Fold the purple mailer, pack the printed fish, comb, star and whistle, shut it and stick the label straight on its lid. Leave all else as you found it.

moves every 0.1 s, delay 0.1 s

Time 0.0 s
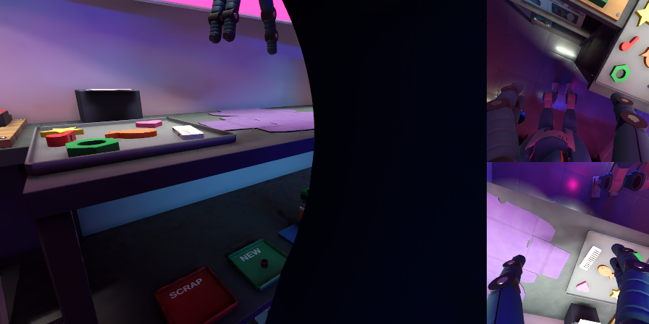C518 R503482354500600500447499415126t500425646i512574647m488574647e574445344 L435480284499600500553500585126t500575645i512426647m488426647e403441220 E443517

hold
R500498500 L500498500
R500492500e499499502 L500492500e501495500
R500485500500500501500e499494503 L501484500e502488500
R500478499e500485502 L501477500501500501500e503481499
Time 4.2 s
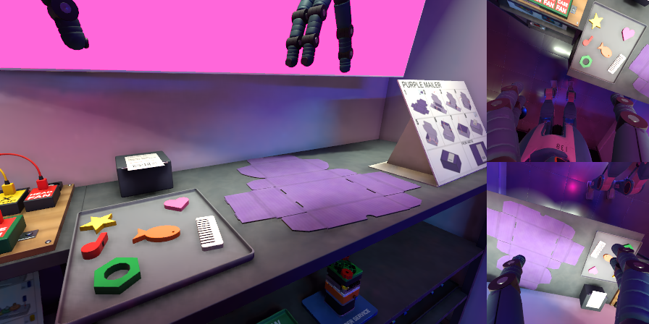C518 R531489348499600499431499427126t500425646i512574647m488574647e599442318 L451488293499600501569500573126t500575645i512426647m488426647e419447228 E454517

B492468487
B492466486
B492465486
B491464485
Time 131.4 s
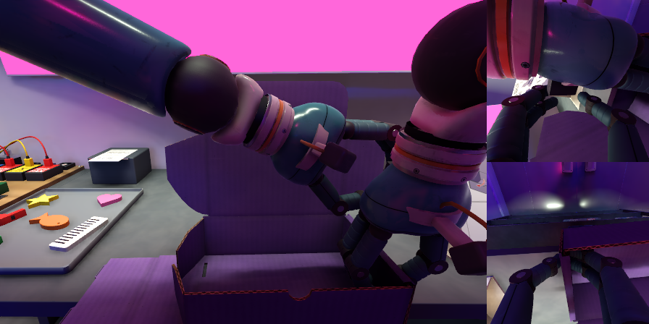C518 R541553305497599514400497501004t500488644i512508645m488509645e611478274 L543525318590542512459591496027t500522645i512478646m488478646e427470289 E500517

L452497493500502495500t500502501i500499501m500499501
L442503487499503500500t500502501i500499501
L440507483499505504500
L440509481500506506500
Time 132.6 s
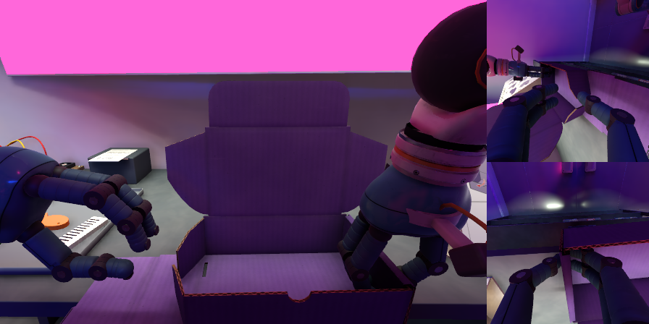C518 R541553305497599514400497501004t500488644i512508645m488509645e611478274 L469538299585553501447585500029t500523646i512478647m488478647e380460259 E500517

L451522491500500503500
L461517493
L475511495
L489506498499500501500
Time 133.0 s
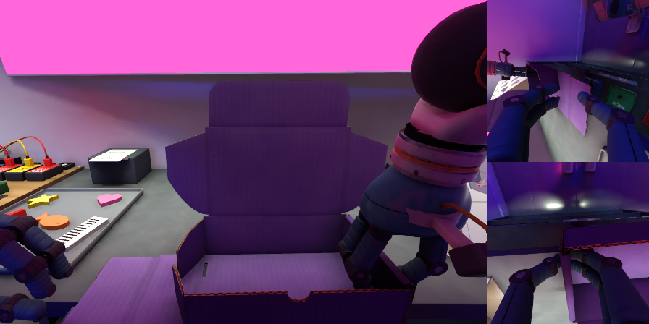C518 R541553305497599514400497501004t500488644i512508645m488509645e611478274 L450547295583555501445583500029t500523646i512478647m488478647e373463250 E500517

hold
hold
hold
L501514501500500499500
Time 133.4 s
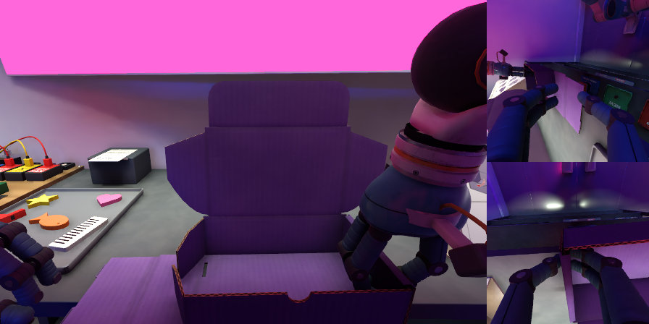C518 R541553305497599514400497501004t500488644i512508645m488509645e611478274 L448547295583556501444583499029t500523646i512478647m488478647e372463249 E500517

L503527503500499498500
L511530505500498498500
L519524505500498498500
L525513502
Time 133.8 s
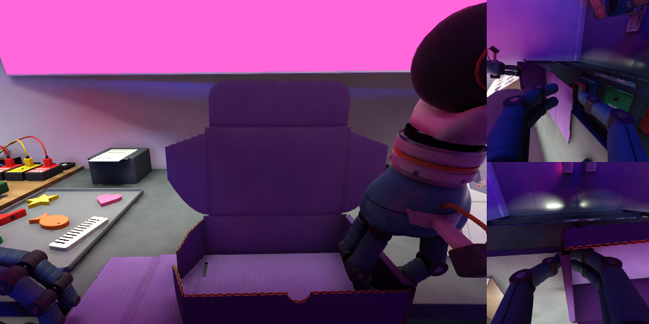C518 R541553305497599514400497501004t500488644i512508645m488509645e611478274 L451557296584553502447585498029t500523646i512478647m488478647e374470252 E500517

L525503500
L516491501501500502500
L505483501500500504500
L500480502500500506500
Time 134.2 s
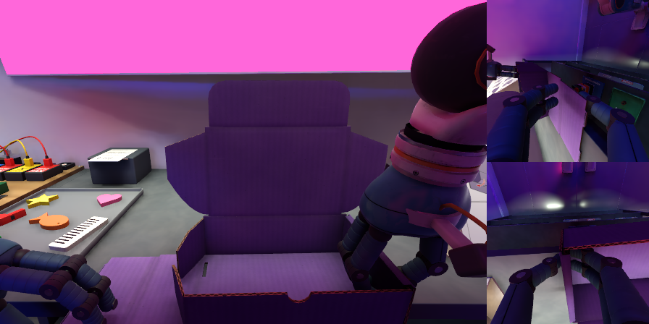C518 R541553305497599514400497501004t500488644i512508645m488509645e611478274 L460557297584554503446584499029t500523646i512478647m488478647e377473257 E500517

L501482504500500506500
L503489512500500504500
L504497520
L505500524
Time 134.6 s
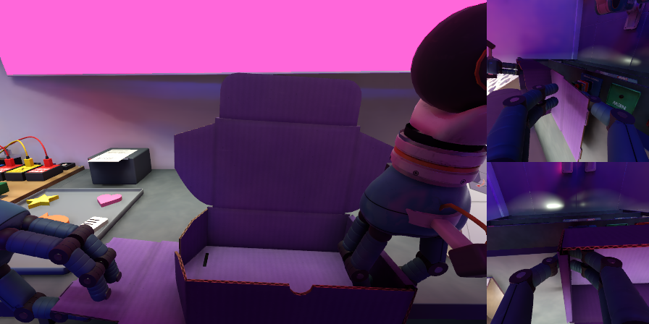C518 R541553305497599514400497501004t500488645i512508645m488508645e611479274 L460551301580560503440580498029t500524646i512478647m488478647e378464258 E500517

L505501524t500499500
L504501519
L502500514
L501500507
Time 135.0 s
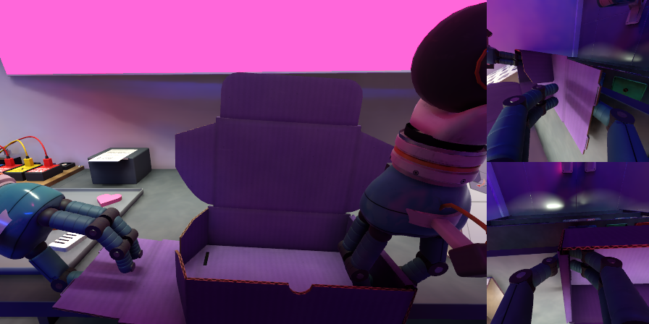C518 R541553305497599514400497501004t500487645i512508645m488508645e611478274 L462551310580560502440580498028t500523646i512478647m488478647e383466264 E500517

hold
hold
Rt500520490i500485493m500487494
L500500500t500495500i500505500m500505500
L498499502500502500500i500506500m500506500
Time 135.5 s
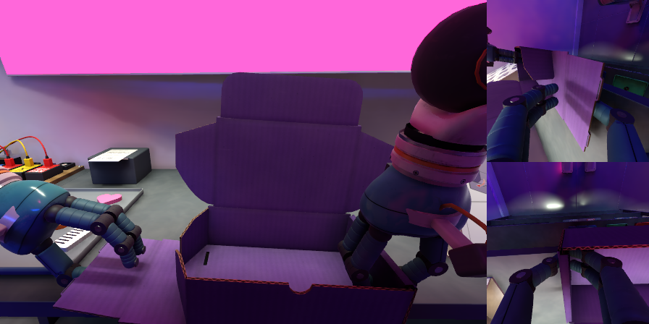C518 R541553305497599514400497501004t500488645i512508645m488508645e611478274 L462551311580560503440580498028t500523646i512478647m488478647e384466265 E500517

L496498504500504500500t500494500i500506500m500506500
Lt500494500i500506500m500506500
Lt500494500i500506500m500506500
Lt500499500i500506500m500506500
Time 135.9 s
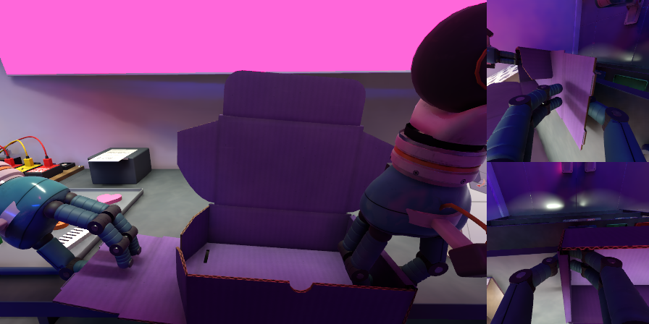C518 R541553305497599514400497501004t500488645i512508645m488508645e611478274 L461551312580560500440580500014t500516646i512485647m488485647e384466265 E500517

Li500506500m500506500
Li500506499m500506499
Li500506499m500506499
Lt500495499i500503499m500503499
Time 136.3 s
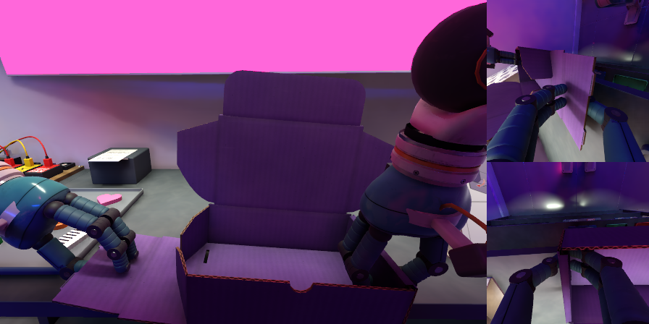C518 R541553305497599514400496501004t500488645i512508645m488508645e611478274 L461551312580560500440580500007t500516646i512492647m488492647e384466265 E500517

Lt500487495i500507497m500507497
L500500500500500502500t500479490i500513493m500513493
L501500500500500509500t500476487i500518490m500518490
L504500500500501518500m500518490
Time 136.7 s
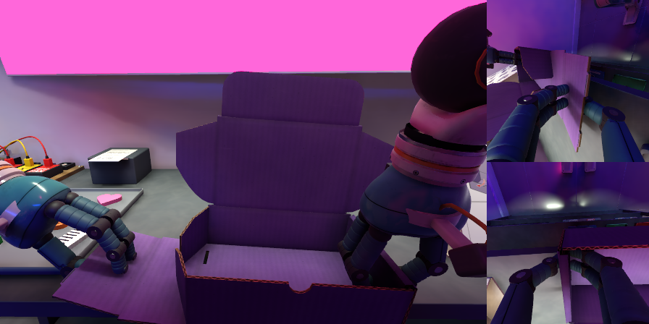C518 R541553305497599514400496501004t500488645i512508645m488508645e611479274 L461551312578562500438578500000t500511644i512495645m488495646e385466265 E500517

L508499500500501528500t500478488i500518491m500519490e539450523
L513499499500501536500e563438529
L515499499501500539500e587439529
L516499500501500539500m500518491e603447522
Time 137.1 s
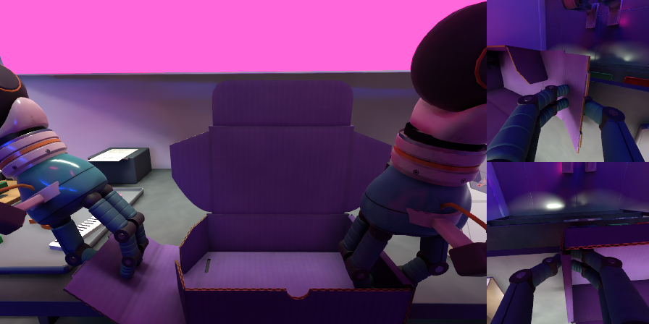C518 R541553305497599514400497501004t500488645i512508645m488508645e611478274 L465551312545589499411545501000t500511644i512496645m488496645e400447274 E500517

L511499501501500528500e580470512
Le538490504
L501501500500500503500
hold
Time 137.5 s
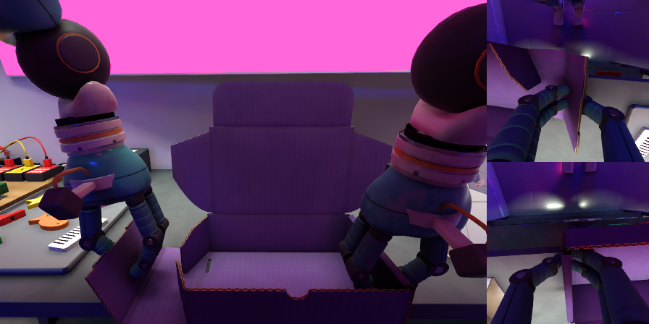C518 R541553305497599514400497501004t500488645i512508645m488508645e611478274 L467551312515599500401515501000t500511644i512496645m488496645e430432280 E500517

hold
L509502499499500517500e543497502
L516503498500501533500e581501502
L519502499501501536500e581511500
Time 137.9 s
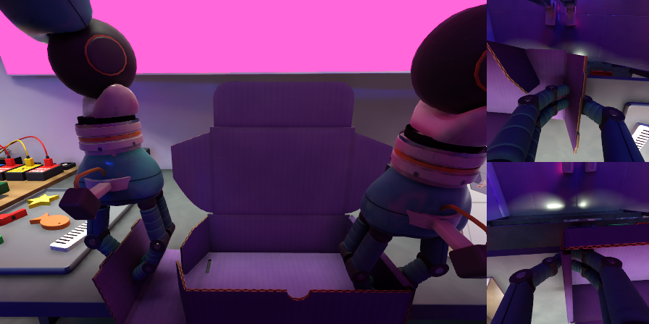C518 R541553305497599514400497501004t500488645i512508645m488508645e612479274 L469551312498600499400498501000t500511644i512496645m488496645e438432281 E500517

L516502499501500529500e563518498
L512499499501500520500
L511494499500500512500
L511491499500500507500
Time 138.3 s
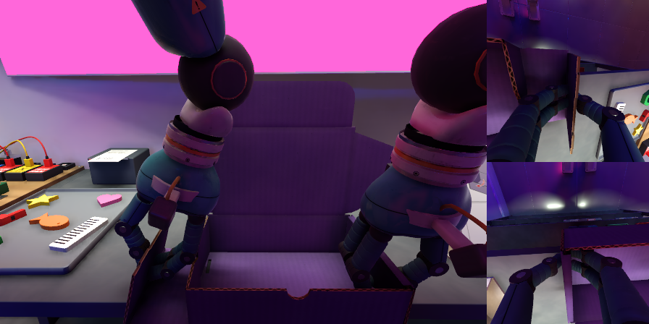C518 R541553305497599514400497501004t500488645i512508645m488508645e611478274 L473550312461592501408461501000t500510644i512496645m488496646e465436280 E500517

L512487499500500504500
L514485499
L515485499500500499500
L517484499500501496500
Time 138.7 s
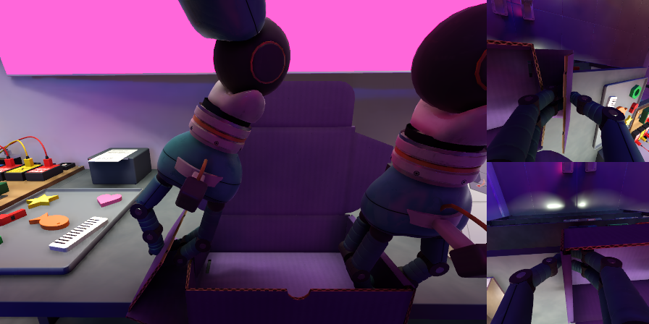C518 R541553305497599514400497501004t500488645i512508645m488508645e611478274 L478544312457590501410457501000t500509644i512495646m488496646e470435278 E500517

L519484499499500494500t500480489i500518489m500519489
L519487499499500493500
L519491499499500493500
L514495499500500494500
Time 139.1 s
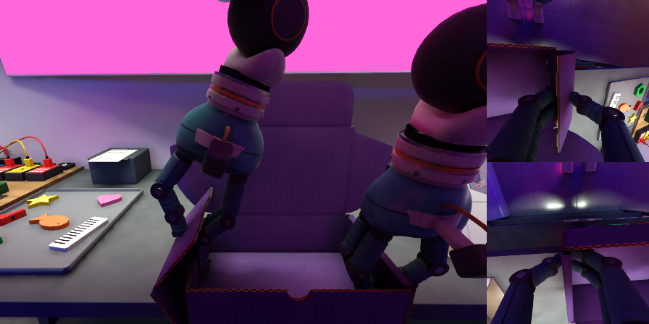C518 R541553305497599514400497501004t500488645i512508645m488508645e611478274 L485538312464593501407464501000t500509643i512495646m488496646e469431276 E500517

L506498500500500497500
hold
hold
L487497501500500491500t500487494i500513493m500513493
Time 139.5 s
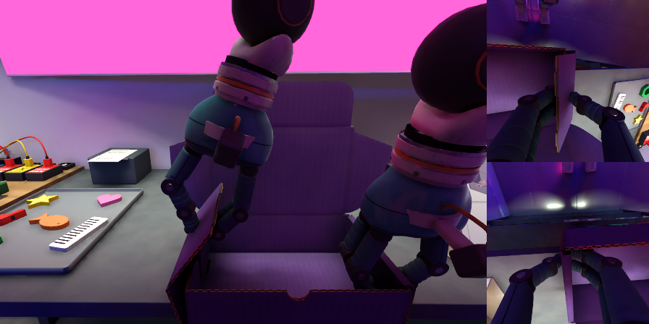C518 R541553305497599514400497501004t500488645i512508645m488508645e611478274 L488537312467595500405467501000t500509643i512495646m488495646e468430276 E500517

L473494502499500482500t500497499i500503499m500503499
L465498502499500475500t500501500i500499500m500499500
L467502500499500473500t500502500i500498500m500498500
L476488498499500476500t500503500i500497500m500497500e415502494
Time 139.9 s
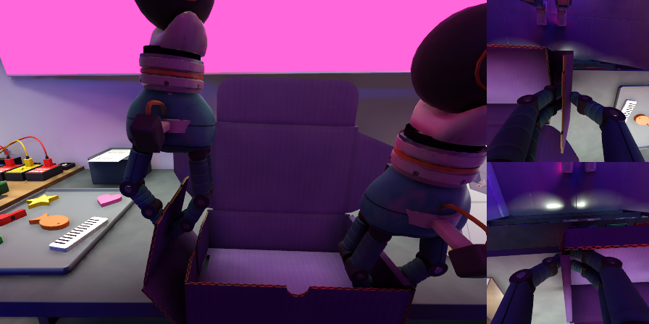C518 R541553305497599514400497501004t500488645i512508645m488508645e611479274 L478536312495600500400495501000t500511644i512493647m488494647e448424277 E500517

L485472496500500479500t500505500i500493500m500493500e421502484
L484472493500500476500t500516501i500483500m500483500
L478481490498500470500t500517501i500483500m500482500
L473496489498500466500t500512501
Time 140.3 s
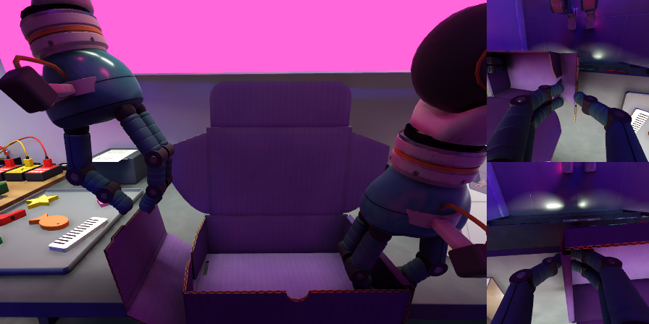C518 R541553305497599514400496501004t500488645i512508645m488509645e611479274 L470527309532595500405532502021t500521645i512483646m488483647e412426271 E500517

L470507490499499466500t500503501e427556465
L471519493499499467500e448555471
L473531497499500469500t500499500e468553483
L479540500500500473500i500499500e483556496
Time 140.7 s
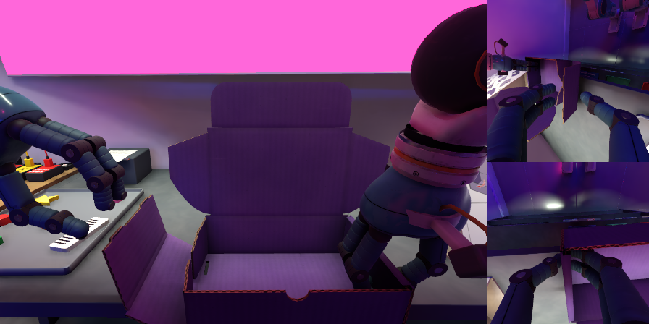C517 R541553305497599514400497501004t500488645i512508645m488509645e611478274 L459531306573568499432573500037t500528646i512474646m488473647e381448257 E500517

L490538501501499480500
L499532499500500487500
L502516499500500494500
hold
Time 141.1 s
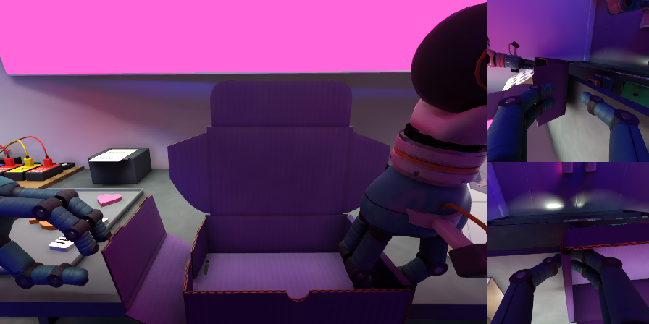C518 R541553305497599514400497501004t500488645i512508645m488509645e611478274 L456545305588547499453588500037t500528645i512473646m488473647e377468256 E500517

hold
hold
L512504496500499501500
L524506492500498502500
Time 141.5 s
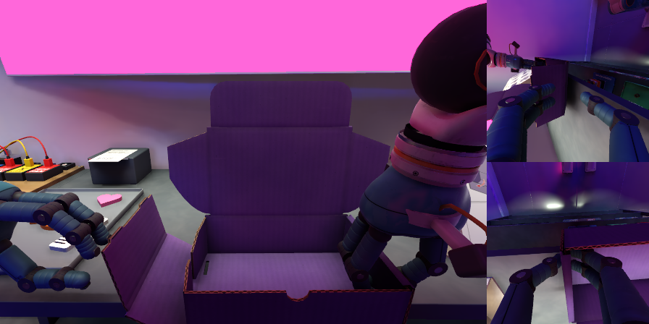C518 R541553305497599514400497501004t500488645i512508645m488509645e611479274 L456545305588547499453588500037t500528645i512473646m488473647e377470256 E500517

L530505493500498503500
L530503498500499503500
L529500500500500504500
L529498500500500507500
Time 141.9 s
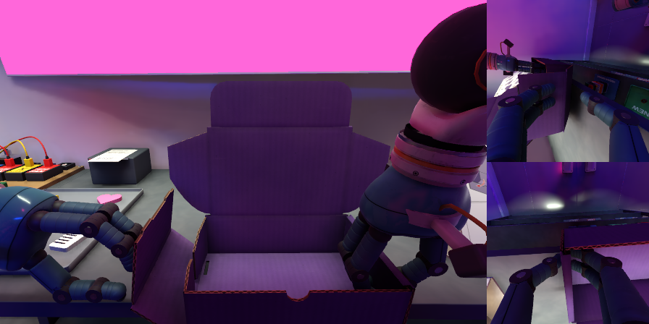C518 R541553305497599514400497501004t500488645i512508645m488509645e611479274 L469547304586550501450586499037t500528645i512473646m488473646e379470260 E500517

L527496500500500509500
L525494499500500511500
L523492499500500514500
L522491499501500516500i500501500m500502500
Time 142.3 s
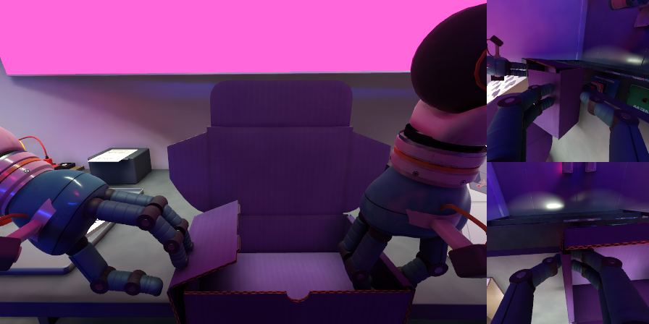C518 R541553305497599514400497501004t500488645i512508645m488509645e611479274 L480545304579562501438579499038t500528645i512472646m488472647e387463268 E500517

L521493499503500520500
L518496499504500523500
L513500499504499526500
L508503500504498527500
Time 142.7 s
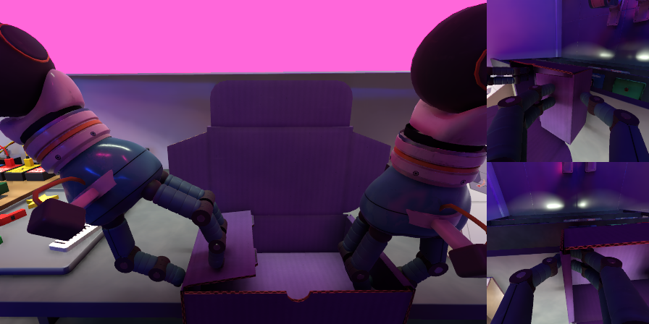C518 R541553305497599514400497501004t500488645i512508645m488509645e611478274 L488543303557582505418557502037t500528645i512473646m488473647e410440277 E500517

L505504500504499523500
L503504500502499516500e559482493
L503505500501499512500e538493495
L503505500501499512500i500500501e532498496
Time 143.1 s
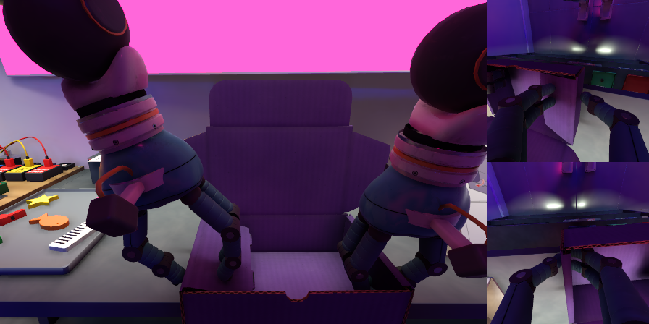C518 R541553305497599514400497501004t500488645i512508645m488509645e611478274 L489544303530595509405530502037t500528645i512473646m488474647e444423277 E500517

L504505500501498513500e535498494
L503510500502498515500e544502493
L503514500504498515500e548507492
L502518499503498511500e533513498
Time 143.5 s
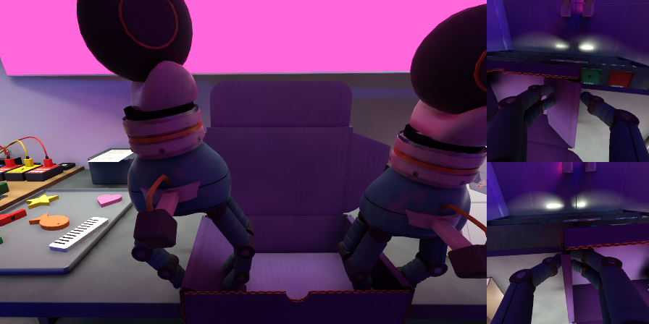C518 R541553305497599514400497500004t500488644i512508645m488509645e611478274 L490548304509599512400509500038t500528645i512472647m488474647e459422274 E500517

L502516501501499505500i500502500m500499500
L500511500
hold
Li500502499
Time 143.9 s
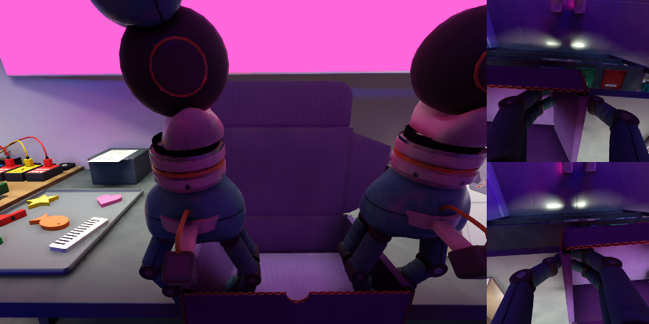C518 R541553305497599514400497501004t500488644i512509645m488509645e611479274 L491553304502599514400502499038t500528645i512472647m488473647e468427274 E500517

hold
Rt500514493i500489495m500490496 Lt500496500m500505500
Rt500504498i500497499m500497499 Li500501500
R500499500t500499500i500501500m500501500 L499500500t500501500m500505500
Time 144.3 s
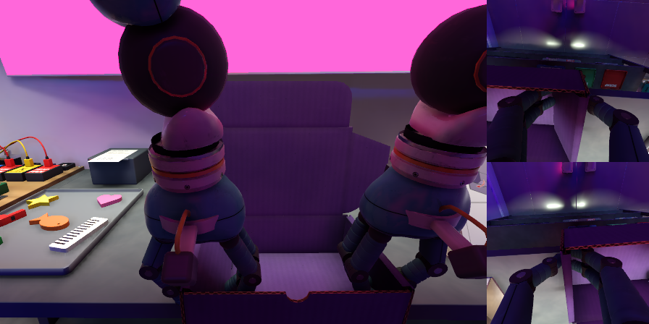C518 R541553305497599514400497501004t500488645i512509645m488509646e611479274 L491553304502599514400502499036t500527645i512472646m488474647e468427274 E500517

R500498500t500498500i500502500m500502500 L498500500t500493498i500506499m500505498
R500494500t500497500i500503500m500503500 L497500500t500481493i500516495m500514495
R500483500t500496500i500505500m500505500 L497500500t500471487i500523492m500522492e495500502
R499470501t500486500i500514500m500514500 L498500500t500474488i500521492m500521492e494499502
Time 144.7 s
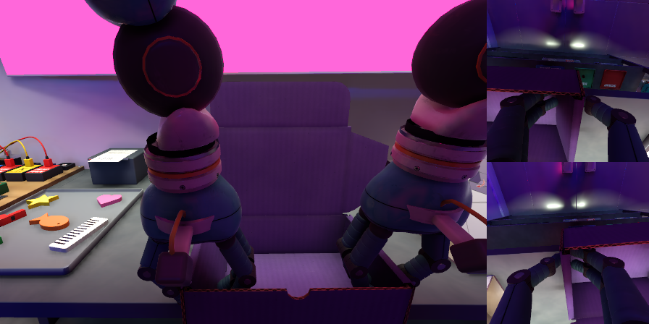C518 R541551305497599514400497501011t500484645i512512645m488512646e611478274 L489553303502599514400502499022t500519643i512479645m488481645e468427274 E500517

R495459502500500503500t500477500i500521501m500521501 L499501500t500476489i500521493m500520493e496501502
R487455504499500509500t500483500 L498501500m500520493
R472465508499500520500t500492500 L498500500500500499500t500479490i500519494m500519494
R457478513498500531500 L498501500t500482492i500515495m500516494
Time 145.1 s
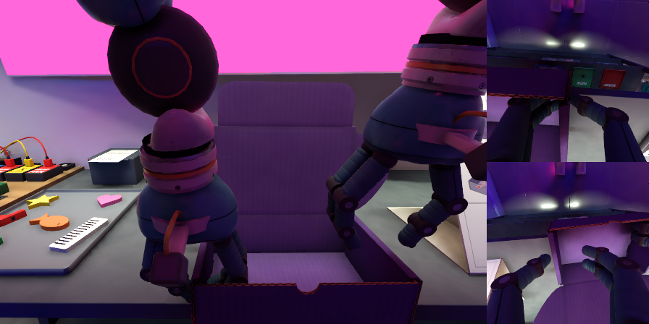C518 R536534307487598514401487500050t500464645i512531646m488531647e613470273 L489554304503599514400503499004t500509640i512488643m488489643e466427275 E500517

R450485516498500536500t500501500i500502500 L498500500t500482491i500516494m500517493
R448488517499501537500 L498500500t500481490m500517493
R447492516499501536500 L498500500t500480489i500517492m500518492e496501502
R446496515499500535500 Le495500502
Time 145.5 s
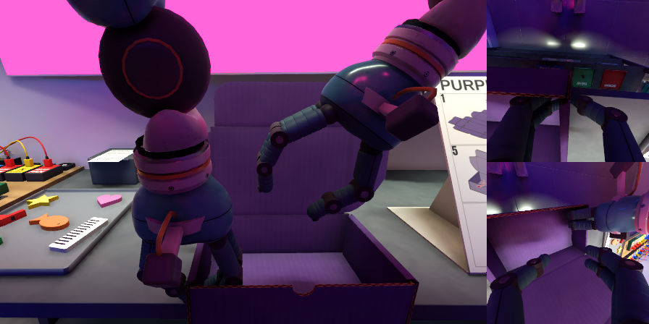C518 R513527313440579512421439502052t500464645i512533646m488533647e614479271 L488554304503599514400504499003t500509641i512489644m488489644e466427275 E500517

R448501514499500533500
R452505512499501529500
R461507509499501523500e475546498 L500500500
R472505507500501516500e479534497
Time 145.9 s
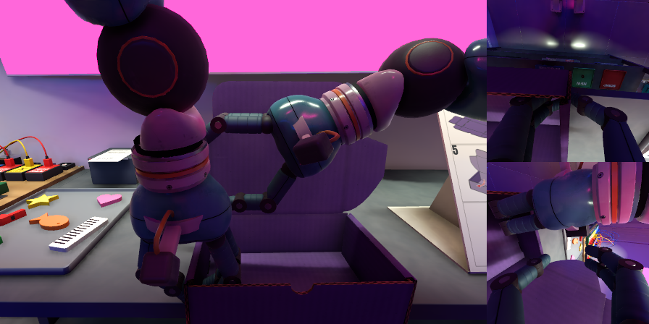C518 R491527319411545510455411504052t500465645i512533646m488534647e606500272 L488553303503599514400503499003t500509642i512489644m488489644e464427276 E500517

R485503504500501509500e488520498
R495502500500500503500
hold
hold
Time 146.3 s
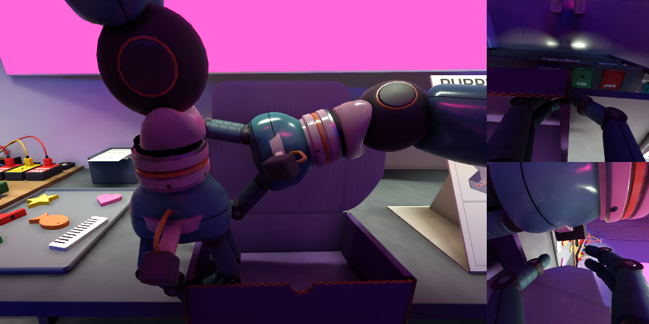C518 R485527320407534511466406504052t500465645i512533646m488534647e601509271 L488553303503599514400503499003t500509642i512489644m488489644e464427276 E500517

R499508502 Lt500482491i500516493m500516493
R498515503500499500500 Lt500487495i500511496m500512496
R498516502 Lt500491497i500508497m500509497
R500514500 Lt500493498i500507498m500507498
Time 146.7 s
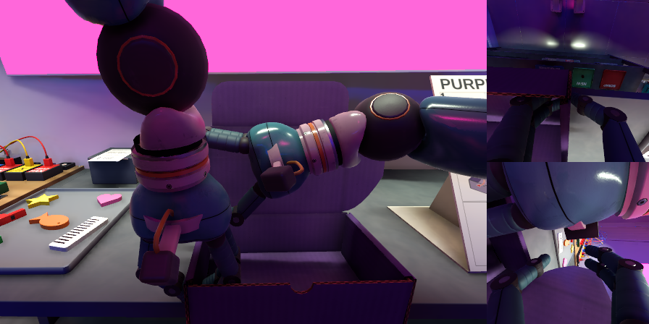C518 R485531321407534510466406504052t500465645i512533646m488534647e599511271 L488553304503599514400503499004t500510643i512488644m488489645e464427276 E500517

R501512500500500499500 Lt500495498i500506498
R501511500500500497500 Lt500496498i500505498m500506498
R501514500499500496500 Lt500495499i500506498
R501515501499500495500t500493502 Lt500495499i500505498
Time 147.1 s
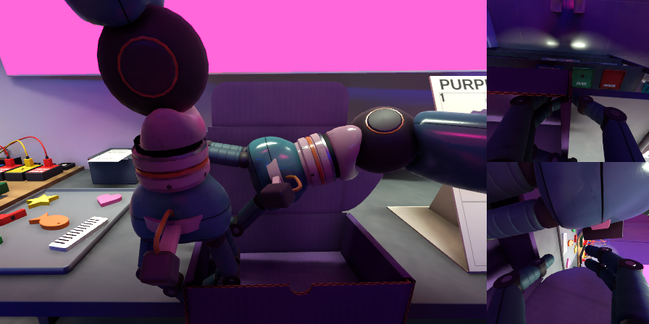C517 R485535321407536510464407504045t500472644i512533646m488534647e598513270 L488553304503599514400503499005t500511643i512488645m488489645e464427276 E500517

R501517501500500495500t500488502 Lt500495499
R501517501500500496500t500483503 Lm500506498
R501516502t500478504 Li500504499
Rt500474504
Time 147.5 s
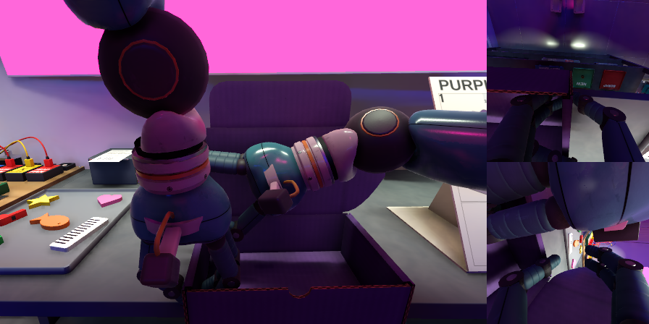C517 R485538321410541510459409504036t500481642i512533646m488534647e598511272 L488554304503599514400503499006t500512645i512489645m488489645e464428276 E500517

Rt500470504
Rt500467504
Rt500463504
Rt500461503
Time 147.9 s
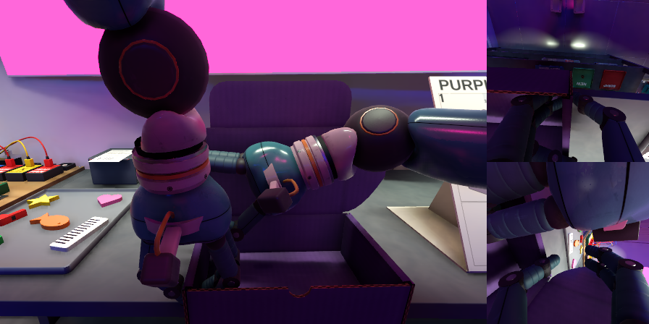C517 R485537321410542510459409504037t500479642i512533646m488534647e598511272 L488554304503599514400503499006t500512645i512489645m488489645e464428277 E500517

Rt500459502
R501516502t500458500
Rt500456499
Rt500455499
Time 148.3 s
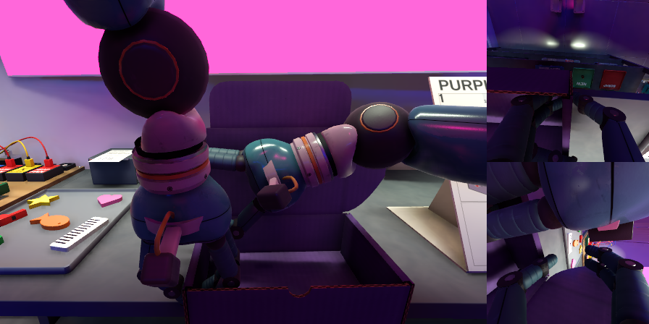C517 R485536321410542510459409504041t500475644i512533646m488534647e598510272 L488554304503599514400503499006t500512645i512489645m488489645e464428277 E500517

Rt500455498
Rt500455498
Rt500455498
R503521502t500455498
R504525502
R506529502
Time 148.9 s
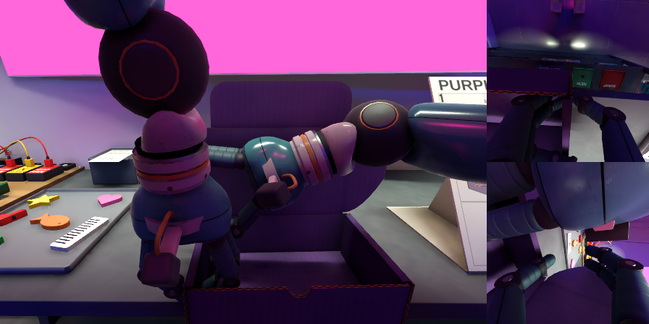C517 R485536321409541510459409504044t500473644i512533646m488534647e598510273 L488554304503599514400503499006t500512645i512489645m488489646e464428277 E500517

hold
hold
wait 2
R504527502
hold
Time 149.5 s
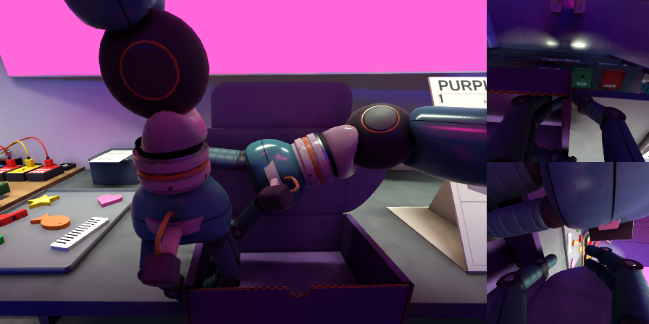C517 R485536321409541510459409504041t500476644i512533646m488534647e598511272 L488554304503599514400503499006t500512645i512488645m488489646e464428277 E500517

hold
hold
hold
hold
hold
hold
hold
hold
Lt500494498m500505499
hold
hold
hold
hold
Lt500493497i500505499m500506498
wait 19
R504526502
R504517502
R504506502e502497500
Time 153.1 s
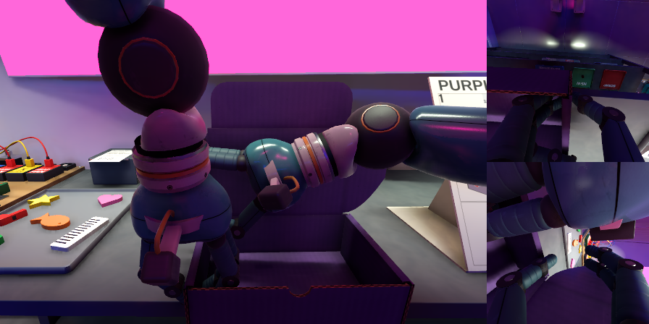C517 R485536321409541510459409504042t500475644i512533646m488534647e598511272 L488553304503599514400503499006t500512645i512489646m488489646e464427277 E500517

R504495502
R505487502
R504483499t500470496 Lm500508497
R506479499t500482497
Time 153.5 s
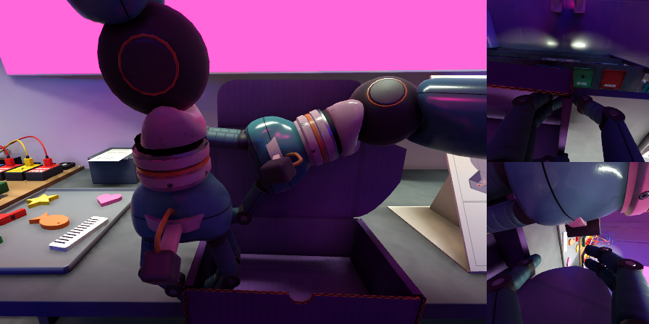C518 R486529321410542510458409504071t500445646i512533646m488534647e600506273 L488553303503599514400504499006t500511645i512489646m488488647e464427276 E500517

R519482499t500495499
R533489500498500499500t500519502 L500502500
R546497500487505497500t500528502e528486484 L501503504
R554500501475510495500t500526501e531478484 L501503510
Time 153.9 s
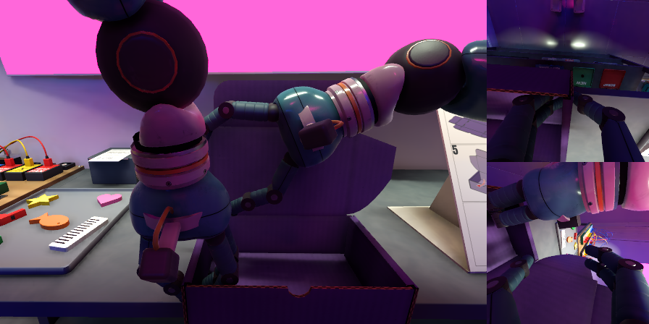C518 R496522321410543509457410507073t500444645i512533646m488534647e606501271 L488553304503599514400503499005t500511645i512489646m488489647e464427275 E500517

R559501501469512494500e530475483 L500502517500501500500
R561503501467514493500t500507500 L500503523
R560500502467516493500 L500502525500502499500
R559500503467519492500 L500503524
